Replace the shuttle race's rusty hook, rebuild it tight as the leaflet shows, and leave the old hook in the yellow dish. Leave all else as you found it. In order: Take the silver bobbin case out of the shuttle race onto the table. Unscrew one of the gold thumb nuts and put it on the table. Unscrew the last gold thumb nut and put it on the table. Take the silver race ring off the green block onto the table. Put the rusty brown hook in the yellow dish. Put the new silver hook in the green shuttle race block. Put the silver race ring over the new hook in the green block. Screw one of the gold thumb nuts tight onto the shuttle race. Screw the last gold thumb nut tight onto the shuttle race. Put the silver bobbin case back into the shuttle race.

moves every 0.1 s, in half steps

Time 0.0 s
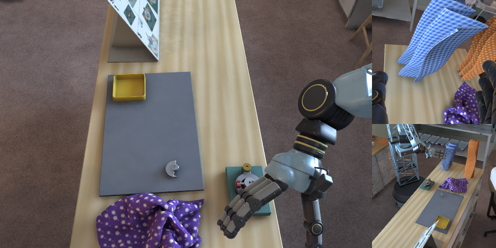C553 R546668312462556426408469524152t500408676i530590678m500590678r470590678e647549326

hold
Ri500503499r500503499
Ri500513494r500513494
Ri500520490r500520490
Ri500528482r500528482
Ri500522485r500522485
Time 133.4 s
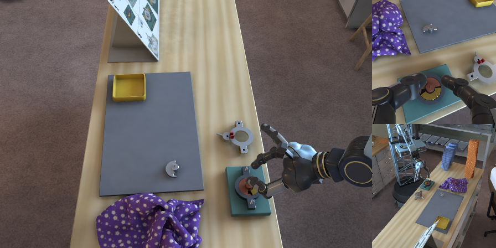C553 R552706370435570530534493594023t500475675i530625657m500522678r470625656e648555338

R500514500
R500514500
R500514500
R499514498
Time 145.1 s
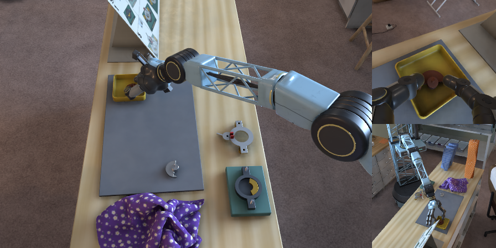C553 R463723465441570540550493586035t500469676i530614665m500527678r470617663e588646363

Rt500492500i500510492r500507494
Rt500497500r500503497
Rt500499500
Rr500505496
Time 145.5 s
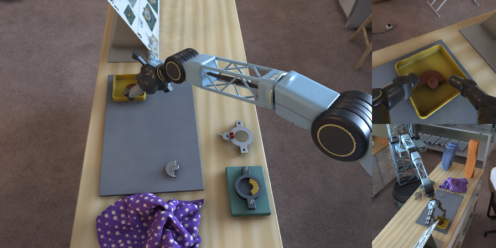C553 R463723465441570540550493586049t500462676i530624658m500535678r470620661e588646363

R500488500r500505496
R500468500
R502450496
R507446487
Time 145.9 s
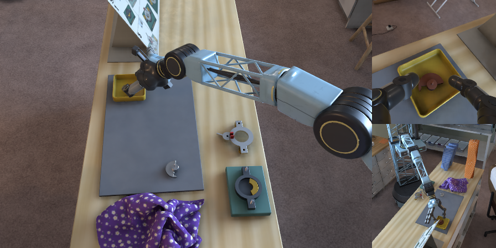C553 R463717465440569541550493586050t500462676i530624657m500535678r470624658e589641362

R511452475499498498500
R517466465500498496500
R522478458500498496500
R524484450498496497500
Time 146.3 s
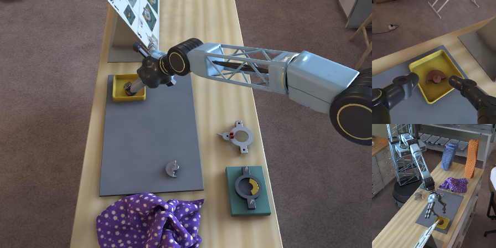C553 R466709458441570540549492587050t500462676i530624657m500535678r470623658e591624359

R528488443497496495500
R531494437497496495500
R533498428497494495500
R537500424496494493500
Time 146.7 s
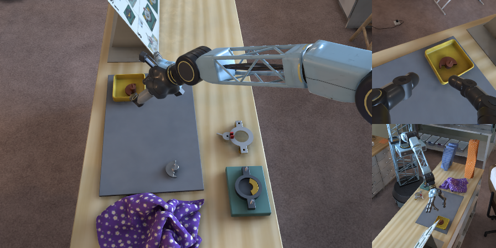C553 R473708444442572537546492589050t500462676i530624657m500535678r470623658e596607354

R540500420496494493500
R539500414498492492500
R543500409498492492500
R546500403496492493500
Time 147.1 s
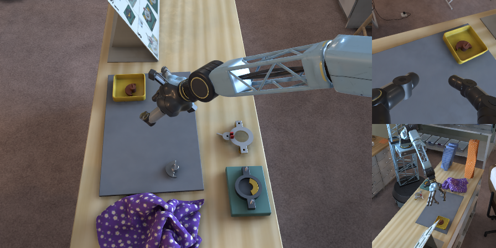C553 R482708425443575533541491591050t500462676i530624657m500535678r470623658e600592347

R549500396495492491500
R553500394495492491500
R554500392495492491500
R553502390495492491500
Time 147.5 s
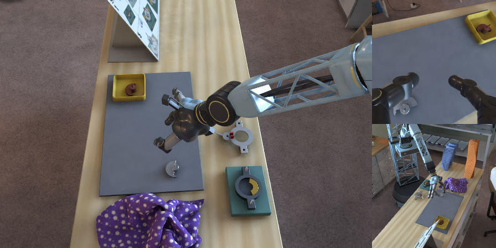C553 R493708402445579528535491593050t500462676i530624657m500535678r470623658e606578338

R544510406496492493500
R530522435496494493500
R517522465495496496500
R506512485
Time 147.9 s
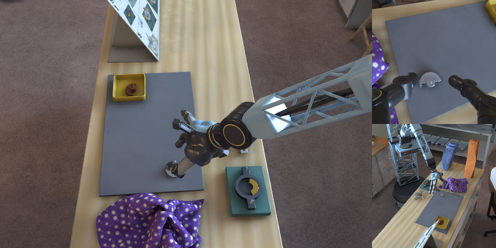C553 R500711386447581524531492595050t500462676i530624657m500535678r470623658e609573332

hold
hold
hold
hold
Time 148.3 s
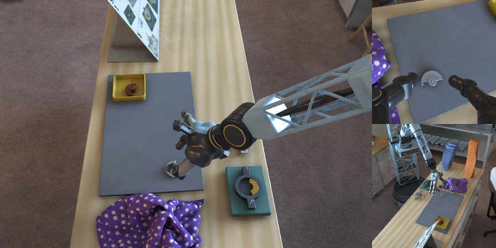C553 R500712386447581523531493595050t500462676i530624657m500535678r470623658e609573333

R500508500t500502500m500499500
R499518503t500506500m500495500
R499520503t500509500m500492500
R499518503500502500500t500511500m500489500
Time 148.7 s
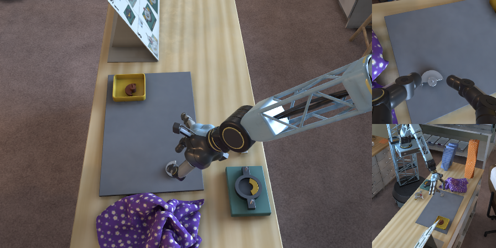C553 R500715386447582523531493595042t500466676i530624657m500532678r470623658e608574334

R501518502t500502500m500498500r500501499
R499522503t500506498i500497503m500492498r500499501
R499522503t500502500i500501500m500499500r500501499
R500520500t500501500m500500501r500502498
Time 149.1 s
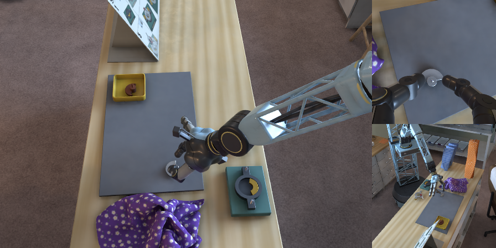C553 R500720387447582524531493595028t500473675i530624658m500524677r470623659e606577336

R500522500t500504499i500499500m500495499r500501499
R500522500t500501500i500500499m500500501r500502498
R500514500t500501500m500499500
Rt500504499i500502498m500494498r500501499
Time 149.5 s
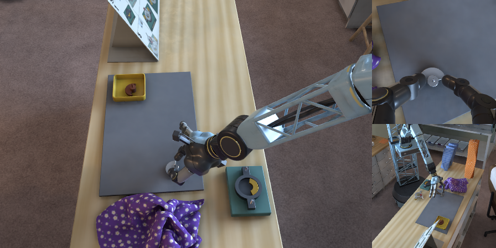C553 R500724387447582524531493595026t500474675i530620661m500524678r470622660e604580337

Rt500500501i500505495m500499500r500503497
R501500502t500501500i500505495m500497499r500503497
Rt500505499i500502498m500493498r500500499
Rt500500501i500503497m500502501r500505496
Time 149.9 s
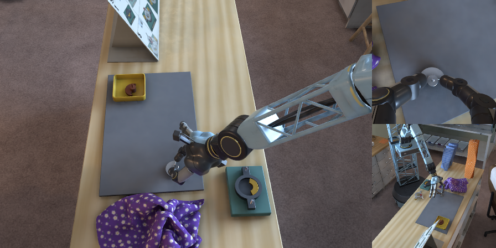C553 R500724387447582524531493595017t500477675i530618663m500518676r470619662e605580337

Rt500502501i500506495m500500502r500504496
Rt500503501m500500502
Rt500505500m500497501
Rt500505500m500495500
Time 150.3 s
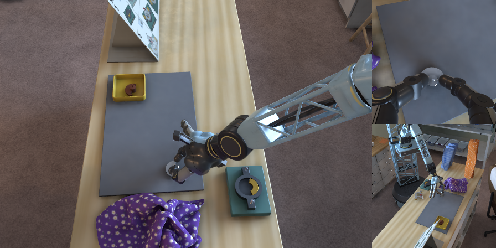C553 R500723387447582524531493595014t500480676i530624658m500518678r470620661e605580337

Rt500505500m500495500
Rt500505500m500494500
Rt500505500m500495500
Rt500505500m500494500
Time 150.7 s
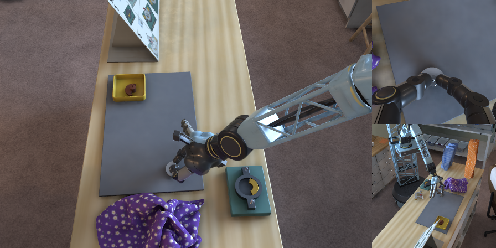C553 R500723387447582524531493595004t500485676i530624657m500512678r470620661e605580337

Rt500500499m500494500
Rt500503499m500495498r500504496
Rt500507497i500497503m500490495r500501499
Rt500512495i500493506m500484491r500497502
Ri500491508r500494504
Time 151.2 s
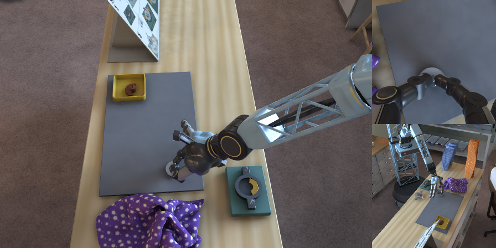C553 R500723387447582524532493595001t500486676i530622659m500510678r470617663e605580337

Rt500512495i500492507m500483492r500494504
Ri500492506m500482492r500497502
Ri500492505r500499500
Ri500494504
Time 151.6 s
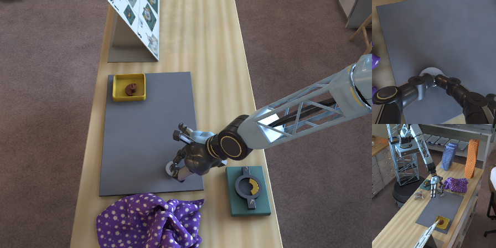C553 R500723387447582524532493595000t500487675i530611668m500510678r470606672e604579337

Rt500510496i500493504m500482491
R499494498i500492505r500504497
R499482498
R500470500i500494503
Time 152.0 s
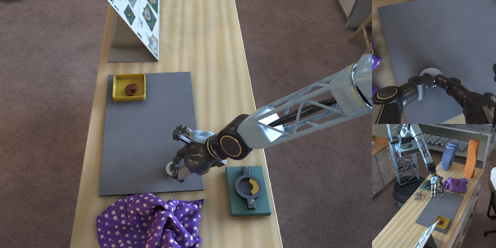C553 R500722387447582524531493595000t500487675i530603673m500510678r470602674e605578336

R501466502
R500472500
Ri500497501
R500496500
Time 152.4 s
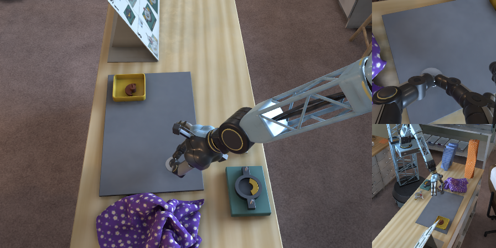C553 R500716387447582524532493595000t500487675i530599675m500510678r470602674e607575334

Ri500496501
hold
R505486497
R511462496500502500500
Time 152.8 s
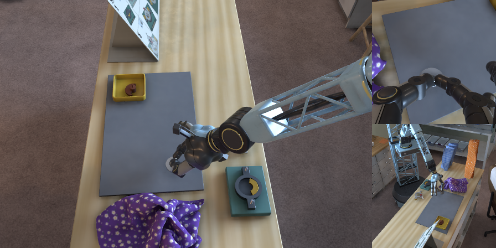C553 R500716387447582524532493595000t500487675i530595676m500510678r470602674e607575334

R535448489
R570452477500502500500
R598464470500504500500
R611474465500506500500
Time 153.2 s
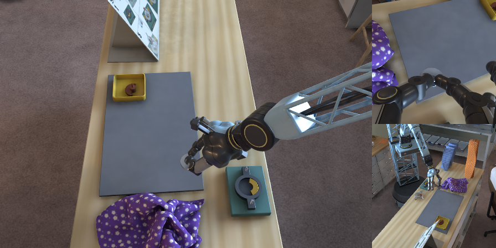C553 R514706382447581525534493594000t500487675i530595676m500510678r470602674e619564329

R615480463
R617484464499504498500
R616488466499506498500
R609498466499506498500e561464477
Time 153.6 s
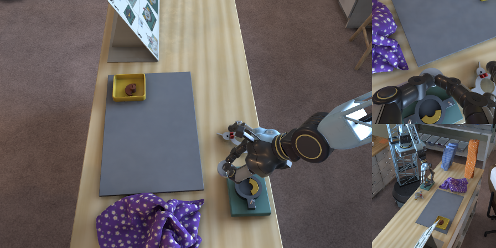C553 R536702375448581527537493593000t500487675i530595676m500510678r470602674e635553324

R588520473499504498500e536482494
R555546483
R526560492
R508560498
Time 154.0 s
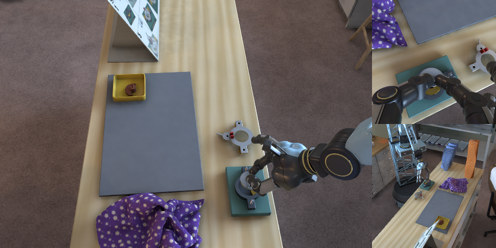C553 R551708370449581528539493592000t500487675i530595676m500510678r470602674e638553327

R502542499
R500518500
hold
hold
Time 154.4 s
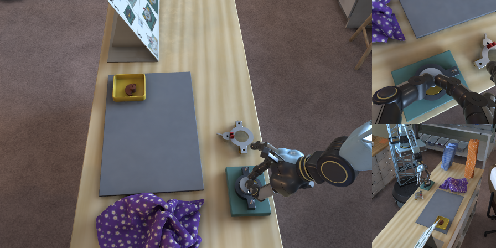C553 R552716370449582528539493592000t500487675i530595676m500510678r470602674e634556331

hold
R499502503
R499502503
R499502503
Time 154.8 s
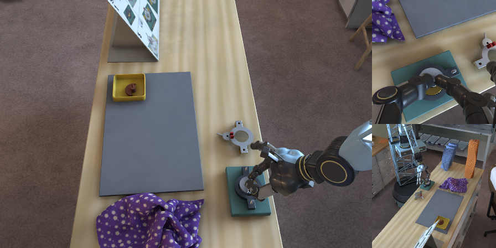C553 R552716370449582528539493592000t500487675i530595676m500510678r470602674e634556331

R500504500
R500504500
R500506500
R500506500
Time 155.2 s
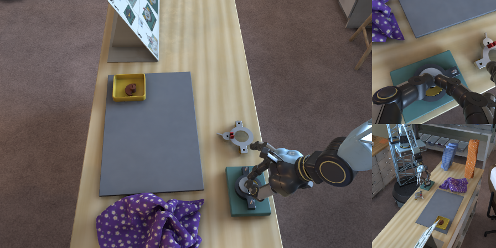C553 R552717370449582528539493592000t500487675i530595676m500510678r470602674e634557332

R500506500
R500506500
R499506498
R500506500
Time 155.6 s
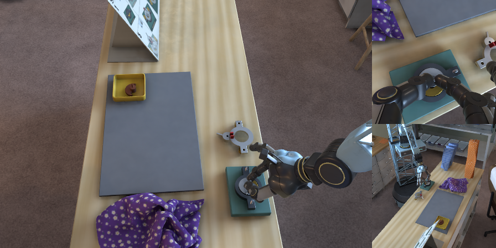C553 R551718370449581528539493592000t500487675i530595676m500510678r470602674e633557332

R500506500
hold
hold
Rt500505498m500490496r500503498
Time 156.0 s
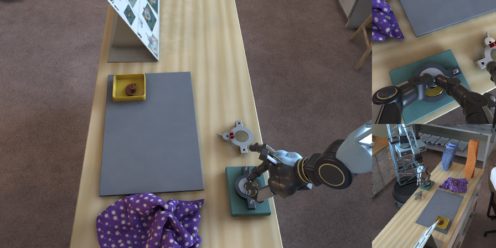C553 R551719370449581528539492592000t500487675i530595676m500510678r470602674e632558332

Rt500501500m500499500r500501500
Rt500499500m500501500
hold
Rt500499500m500501500
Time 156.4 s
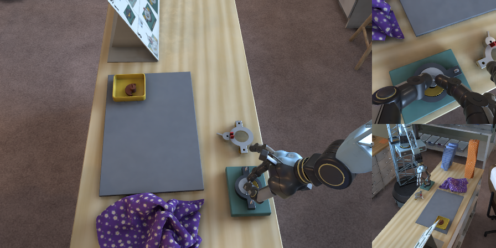C553 R551719370449581528539493592003t500485676i530595676m500511678r470602674e632558333

Rt500499500i500502499m500502500
Rt500495500i500507497m500506500r500505497
Rt500490500i500518490m500509500r500513491
Rt500485500i500520488m500511500r500515489
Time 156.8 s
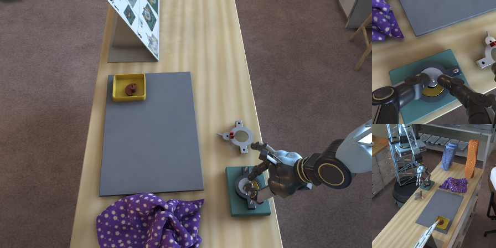C553 R552719370449582528539493592011t500482676i530602673m500516678r470607671e632558333

Rt500481499i500516490m500512500r500510493
Rt500486500i500511492m500512500r500511491
Rt500489500i500508494m500513500r500508493
Rt500491501i500507494m500512500r500506495
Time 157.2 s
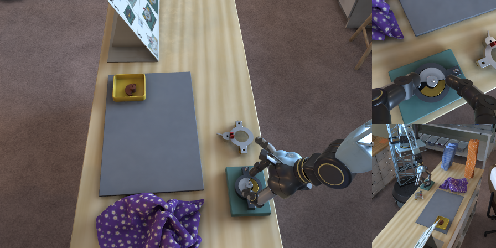C553 R551719370449582528539493592042t500465676i530619661m500530678r470619662e632558333

Rt500492500i500505496m500511500
Rt500495500
Ri500502499r500504496
Rr500502498
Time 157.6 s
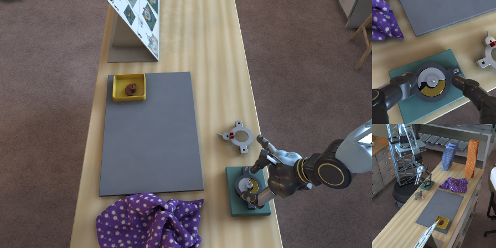C553 R551719370449582528539493592059t500458676i530625657m500540678r470623659e632558333

Rr500502498
R500488500r500504497
R500466500
R499448507499502498500r500502498
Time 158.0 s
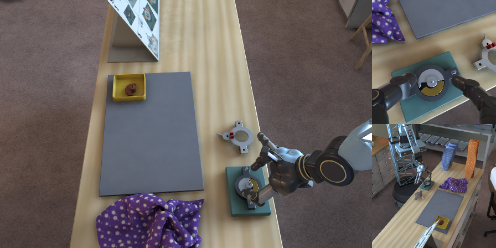C553 R552714370449582528539493592059t500458676i530625657m500540678r470624657e634556331

R500440516495504496500
R496454537488506491500
R493476564479510487500
R492496583474512483500
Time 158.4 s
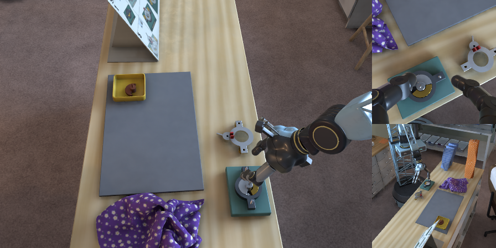C553 R551706378456587523544498590059t500458676i530625657m500540678r470625657e640552328

R492506587475514480500
R493508585477514479500e464538541
R491512581480514477500e455544542
R492514580483514475500e446546535
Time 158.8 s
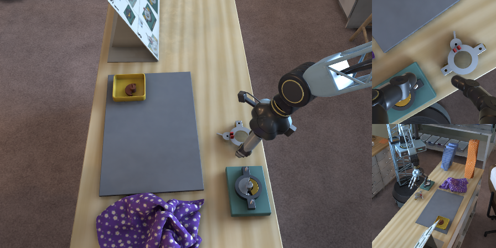C553 R550709398474596509555507583059t500458676i530625657m500540678r470625657e633560337

R490514572486514476500e438550528
R492514567491514475500e438552524
R493516564492514474500
R493520557493512479500
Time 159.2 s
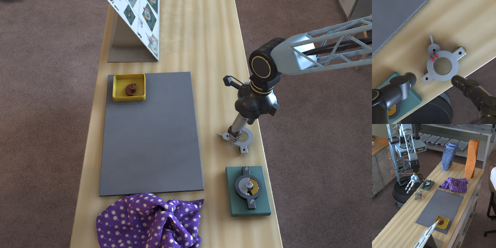C553 R549712413493600503564502576059t500458676i530625657m500540678r470625657e620572344

R494528547495510482500
R496524530498506488500
R497512511
hold
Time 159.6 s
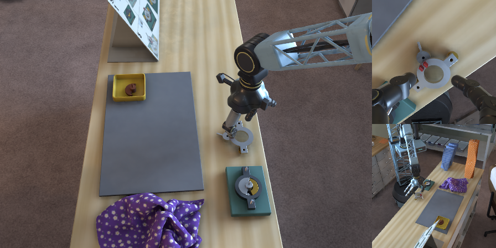C553 R548716418500600500567500574059t500458676i530625657m500540678r470625657e613581348

hold
hold
R508500493
R516498488
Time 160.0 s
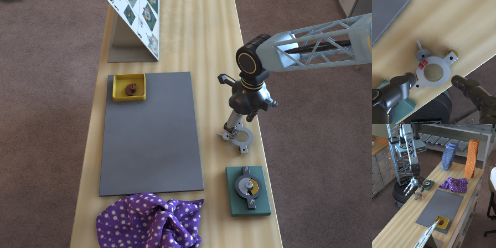C553 R550716417500600501567499574059t500458676i530625657m500540678r470625657e613580348

R513498490
hold
hold
hold
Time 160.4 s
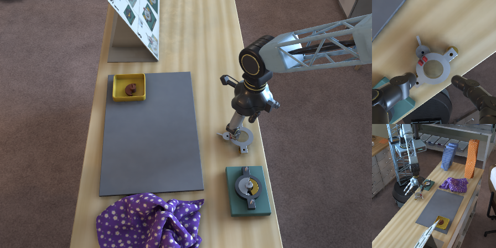C553 R551716416500600501567499574059t500458676i530625657m500540678r470625657e614578347

R500506500t500498500m500502500
R500516500t500495500m500505500
R500522500t500491500m500508500
R500520500t500489500m500511500
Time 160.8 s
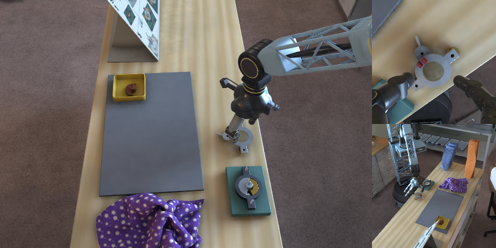C553 R551719416500600500567499574070t500452676i530625657m500546678r470625657e613580348

R498518501500498500500t500489500m500510500
R498520501
R500522500
R502522499
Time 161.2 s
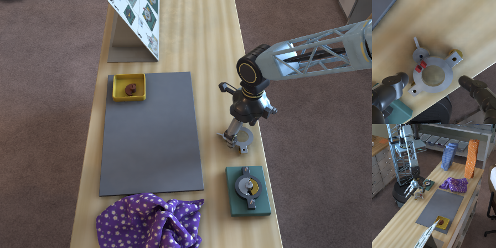C553 R551724416501600500567499575086t500444676i530625657m500554678r470625657e612582349

R500522500
R500522500
R500514500
hold
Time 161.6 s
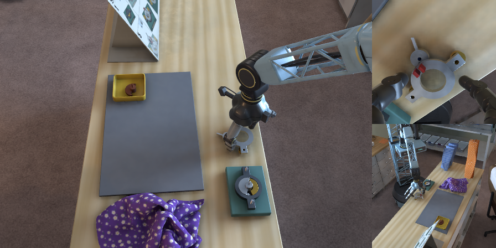C553 R551728416500600500567499575087t500444676i530625657m500554678r470625657e611585350

hold
Rt500502500m500498500
Rt500505500m500495500
hold
Rt500505500m500495500
Rt500505500m500495500
Rt500505500m500495500
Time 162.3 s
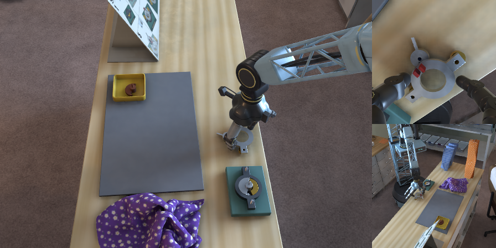C553 R551728416500600500567499575076t500449676i530625657m500548678r470625657e611584350

Rt500505500m500495500
Rt500499500m500495500
Rt500499500m500499500
R500500500t500506500i500499501m500492499r500498502
Rt500513498i500495504m500484497r500493506
Rt500517497i500491508m500477495
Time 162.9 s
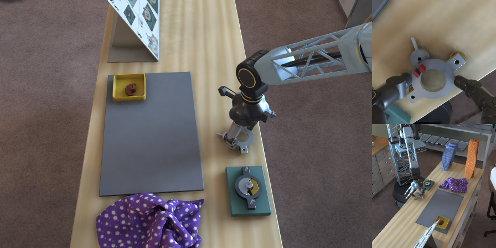C553 R551728416500600500567499575069t500451676i530623658m500544678r470623659e611584350

Rr500492506
Rt500516498i500492506m500476495r500492506
Ri500492506r500492506
Ri500492506r500492505
